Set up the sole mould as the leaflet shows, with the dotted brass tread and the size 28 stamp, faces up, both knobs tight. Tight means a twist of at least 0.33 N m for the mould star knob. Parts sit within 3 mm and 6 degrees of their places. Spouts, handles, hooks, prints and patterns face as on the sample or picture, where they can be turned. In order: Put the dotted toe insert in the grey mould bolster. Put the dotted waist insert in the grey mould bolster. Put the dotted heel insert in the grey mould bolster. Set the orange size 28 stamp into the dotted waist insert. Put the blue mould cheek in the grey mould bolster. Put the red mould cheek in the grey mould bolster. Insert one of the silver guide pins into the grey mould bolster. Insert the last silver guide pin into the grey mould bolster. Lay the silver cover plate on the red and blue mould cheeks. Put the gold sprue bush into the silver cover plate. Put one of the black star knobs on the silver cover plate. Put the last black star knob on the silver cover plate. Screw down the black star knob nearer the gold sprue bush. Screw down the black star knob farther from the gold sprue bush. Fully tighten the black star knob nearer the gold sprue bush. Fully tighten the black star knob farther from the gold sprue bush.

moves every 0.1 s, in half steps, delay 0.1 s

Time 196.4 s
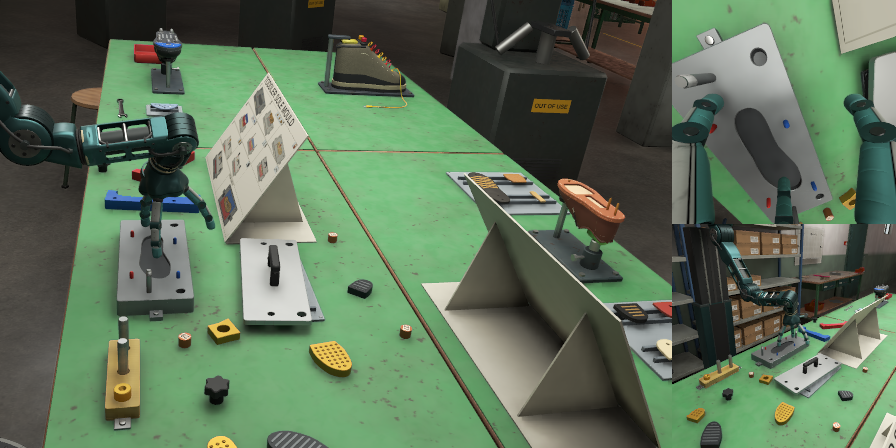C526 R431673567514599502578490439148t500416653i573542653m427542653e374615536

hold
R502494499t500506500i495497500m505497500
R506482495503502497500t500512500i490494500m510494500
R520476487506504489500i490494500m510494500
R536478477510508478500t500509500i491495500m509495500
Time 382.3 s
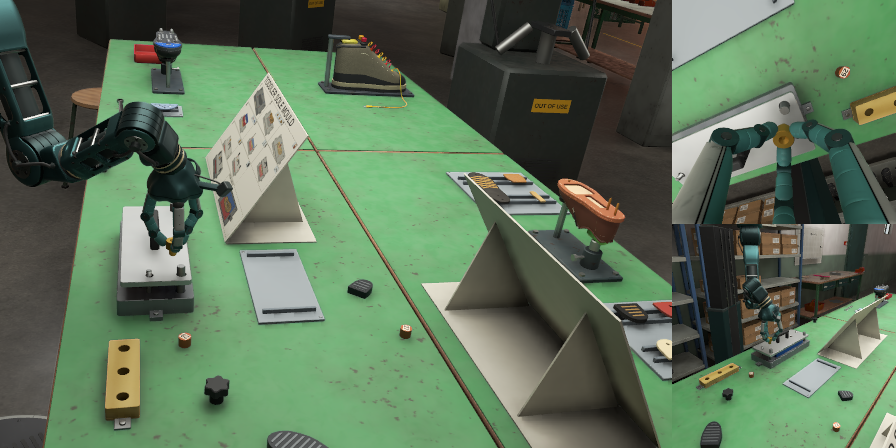C526 R441654527500600500439500421019t500483652i514508652m483510651e378626538

R493494613502466499500
R487496613502466499500
R477502611500466500500
R467508607501466502500
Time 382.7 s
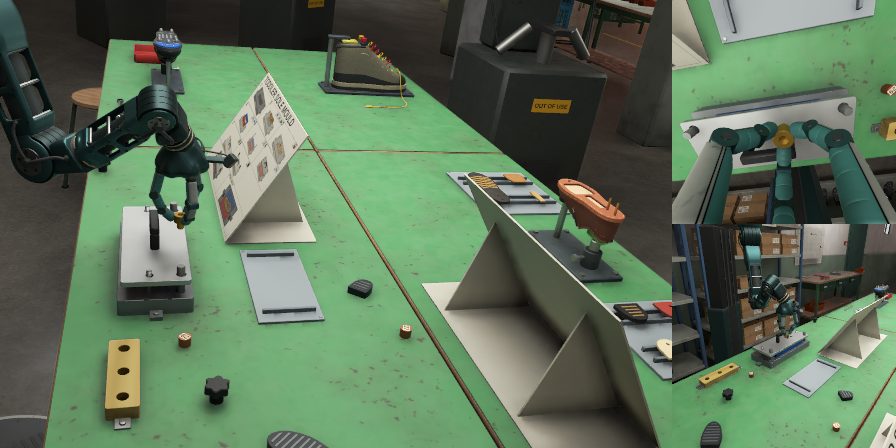C526 R439653552501600500461500408019t500483652i514508652m483510651e376628547

R453512596503466501500
R438518578503468501500
R435524545502474499500
R439526516502484499500
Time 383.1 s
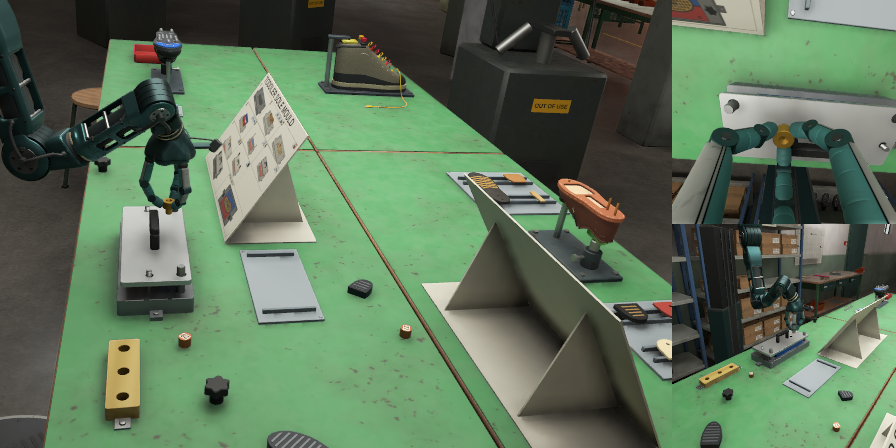C526 R428657570500600500484500401019t500483652i514508652m483510651e369630553

R461524500501492502500
R483522497501496502500
hold
hold
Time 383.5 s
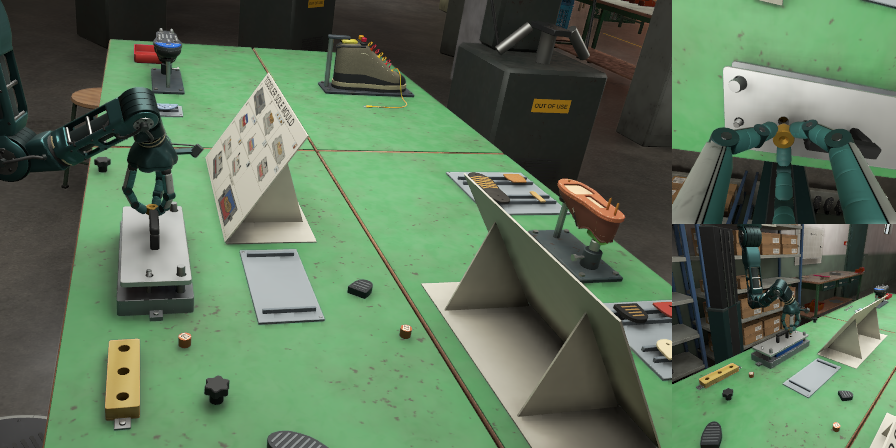C526 R421662571500600500490500400019t500483652i514508652m483510651e359632553

R501500502
hold
hold
R500506500
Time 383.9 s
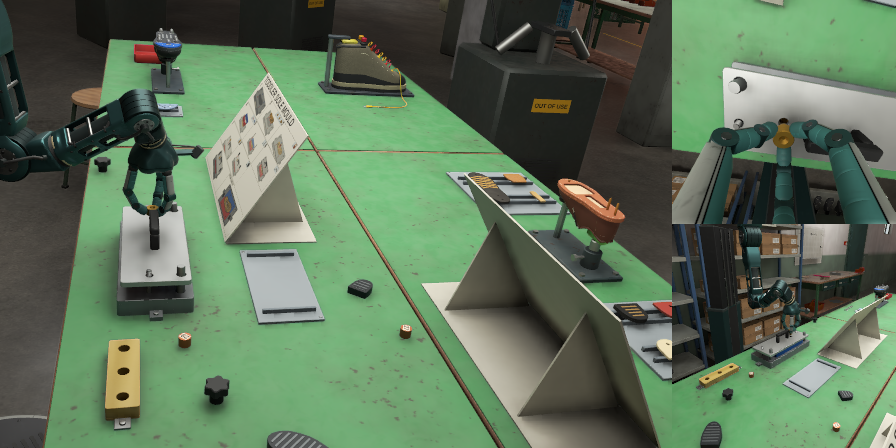C526 R421662571500600500490500401019t500483652i514508652m483510651e359632553

R503512501
R503514501
R503514501
R500516500
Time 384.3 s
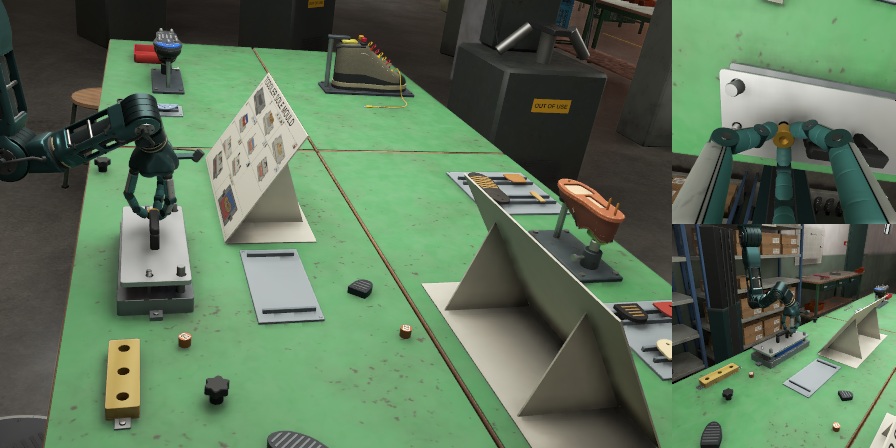C526 R421664571500600500490500401019t500483652i514508652m483510651e359632553

R500516500
R500514500
R500510500
hold
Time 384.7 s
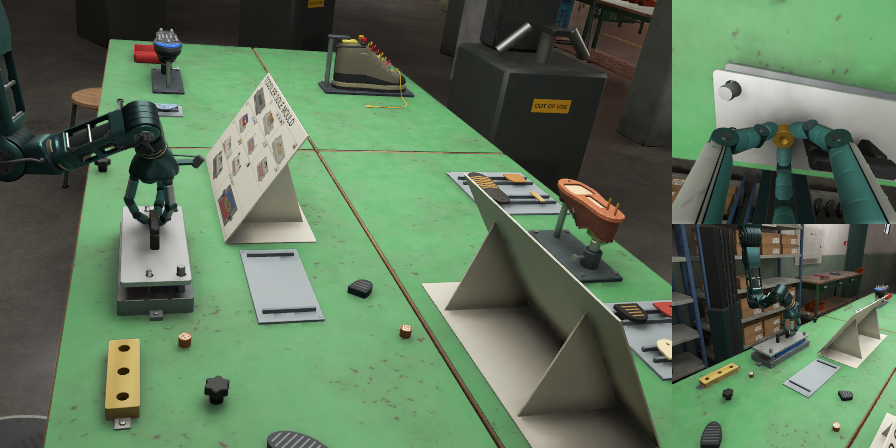C526 R421668571500600500490500401019t500483652i514508652m483510651e358632553

hold
R500500500
Rt500517491i477488485m522487486
Rt500513493i482491489m517490490
Rt500505498i494497497m506496497
Rt500499500i501500500m499500500
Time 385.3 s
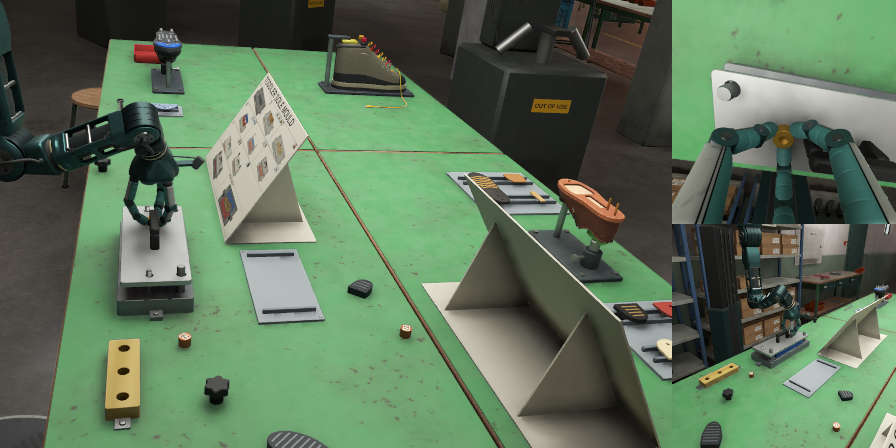C526 R421668571500600500490500401019t500482652i514508652m483510651e357632553

Rt500499500
Rt500498500i501501500m499501500
Rt500498500i502501500m498501500
Rt500494500i506504500m495503500
Rt500493500i508505500m494504500
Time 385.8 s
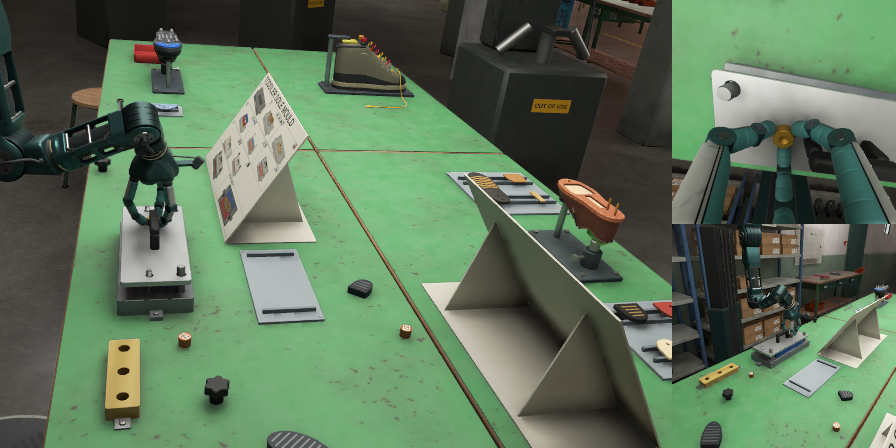C526 R421668571500600500490500401025t500479652i517510652m480511652e357632553

Ri506504500m496502500
Rm499501500
hold
hold
R500486500
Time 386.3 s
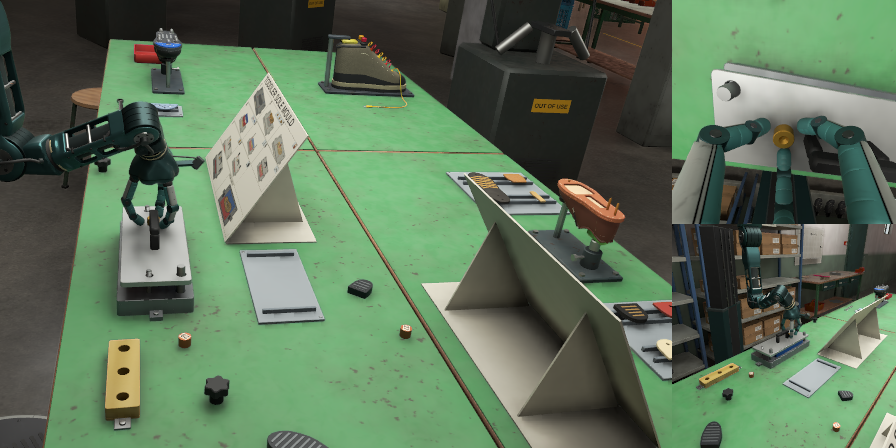C526 R421668571500600500490500401038t500473652i523513652m476514652e357632553

R500472504499500498500t500496500i504502500m497502500
R494468527504496489500t500494500i506503500m495503500
R490474551506492480500
R485478570510488474500
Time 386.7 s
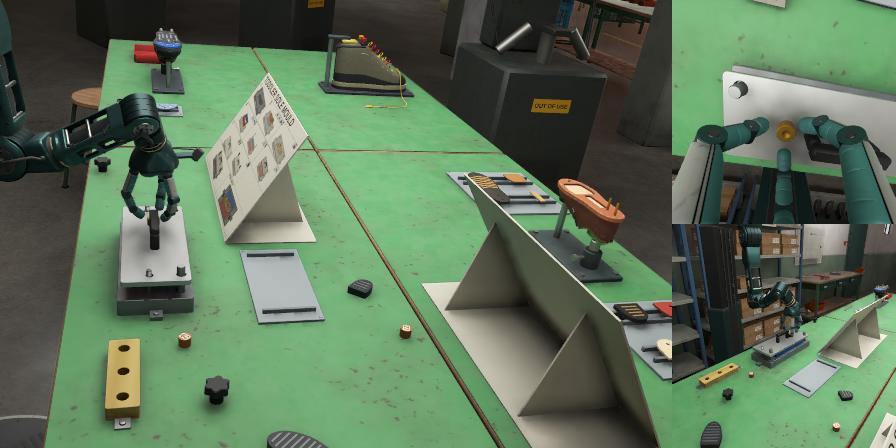C526 R421663573503600501491501400043t500470652i526515652m474515652e357632553

R483480580516488471500
R482484582519488469500
R484486582522488471500
R486486581525488473500
